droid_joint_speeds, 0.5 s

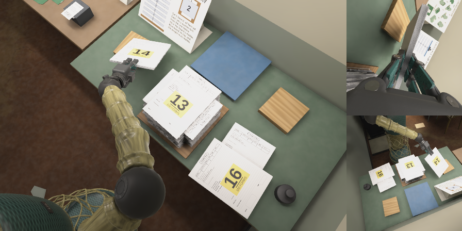R joints 123 12 54 102 43 36 11, 849 188 224, 75 41 -52, 46 24 85, 11. Torso joints 617. Base. Camera 568 -405 1160, 22 28 -93, 67 -74 -7

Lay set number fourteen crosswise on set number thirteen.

[0.38, 0.20, -0.56, -0.02, 0.12, -1.22, -0.46, 1.00, 0.001, 0.000, 0.000, 0.000]
